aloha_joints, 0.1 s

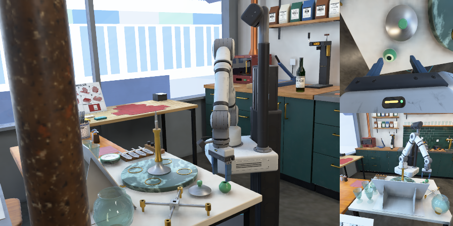R joints -71 26 116 0 39 50, 211 442 65, 0 0 -100, 36 -93 0, 76. Torso joints 399. Base. Camera 495 1560 557, -8 -98 -20, -99 9 -5
[-1.242, 0.446, 2.021, -0.003, 0.675, 0.875, 0.69, 0.399, 0.000, 0.000, 0.000]

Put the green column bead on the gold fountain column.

[-1.252, 0.457, 2.003, -0.003, 0.683, 0.876, 0.69, 0.399, 0.000, 0.000, 0.000]
